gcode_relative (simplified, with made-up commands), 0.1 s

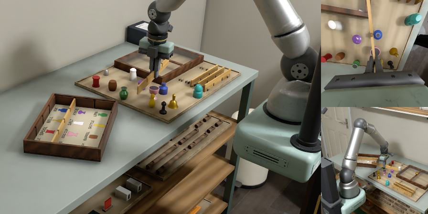R 518 49 107, 0 0 -100, -98 -22 0, 4. Camera -344 1392 834, 46 -75 -47, -83 -56 8

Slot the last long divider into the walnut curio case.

G91 G1 X2.4 Y23.1 Z0.1 A0.3 B0.1 C1.3 S0.0
